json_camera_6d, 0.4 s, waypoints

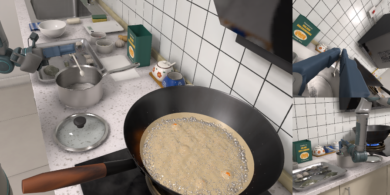R -279 -182 916, 98 -18 5, 9 18 -98, 5. Camera 1470, 6 -79 -61
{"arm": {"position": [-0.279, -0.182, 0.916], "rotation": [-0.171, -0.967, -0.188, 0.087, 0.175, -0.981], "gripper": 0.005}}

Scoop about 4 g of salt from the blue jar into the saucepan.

{"arm": {"position": [-0.225, -0.197, 0.892], "rotation": [0.025, -0.919, -0.393, -0.017, 0.393, -0.919], "gripper": 0.000}}
